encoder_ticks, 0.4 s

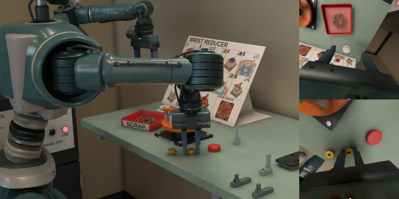R joints 91 33 -108 107 -95 72 7, 416 -108 16, 1 0 -100, 93 -36 1, 25. L joints 113 63 -103 104 -79 94 -120, 442 319 192, 1 0 -100, -34 94 0, 80. Torso joints 393. Base. Camera -191 -1375 554, 34 90 -26, 93 -36 -4
3080,2420,817,3267,964,2873,2123,25,3328,2765,872,3229,1149,3114,683,80,393,0,0,2048

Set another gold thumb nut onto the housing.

3100,2426,830,3278,986,2890,2082,17,3328,2765,872,3230,1149,3114,684,80,393,0,0,2048
